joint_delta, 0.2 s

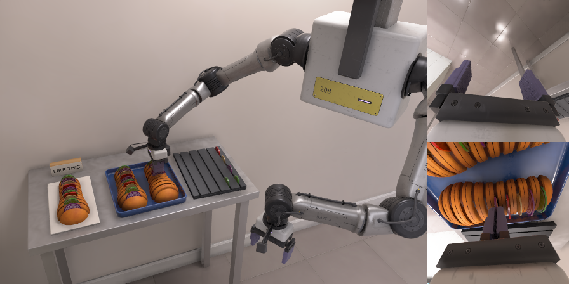R joints -8 57 -7 87 57 -75 29, 352 -566 74, 0 1 -100, -48 -88 0, 2. L joints 36 10 -62 87 36 -97 60, 450 -3 106, 0 0 -100, 0 -100 0, 94. Torso joints 561. Camera 1164 311 917, -68 -51 -52, -62 78 4

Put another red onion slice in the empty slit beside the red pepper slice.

R508492493486495505493510
